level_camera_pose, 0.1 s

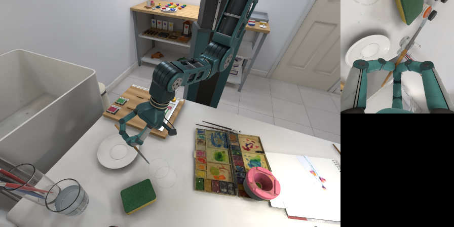R -118 422 276, -65 58 -50, -37 -81 -47, 2, tips 0 -15 135, 6 3 136, -6 3 136. Base. Camera 539, 4 72 69, 100 -5 0
R471605319435558450463419453002t500500500i500500500m500500500 B500500500

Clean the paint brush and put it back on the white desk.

R479612325445573460435432466000t500513491i484491485m515491485
